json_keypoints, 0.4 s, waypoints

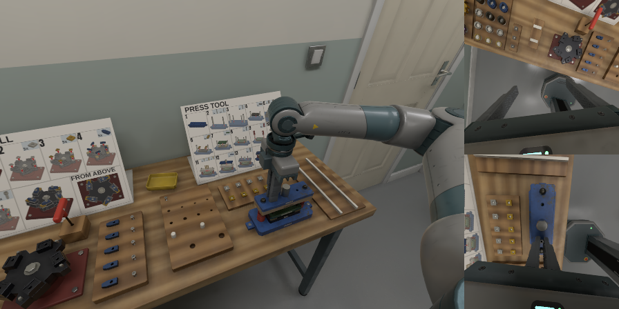R 481 -311 940, 0 0 -100, -99 15 0, 9. L 391 402 1125, 0 0 -100, 41 -91 0, 128. Base. Camera 134 -34 1419, 73 -31 -61, -39 -92 0
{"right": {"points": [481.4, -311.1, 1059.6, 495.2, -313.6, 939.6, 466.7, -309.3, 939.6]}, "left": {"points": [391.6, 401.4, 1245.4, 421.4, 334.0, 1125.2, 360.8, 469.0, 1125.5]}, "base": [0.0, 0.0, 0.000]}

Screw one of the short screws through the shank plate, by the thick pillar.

{"right": {"points": [481.9, -310.9, 1058.9, 485.4, -319.9, 938.8, 477.0, -301.8, 938.9]}, "left": {"points": [391.6, 401.4, 1245.3, 421.4, 333.9, 1125.2, 360.9, 469.0, 1125.5]}}
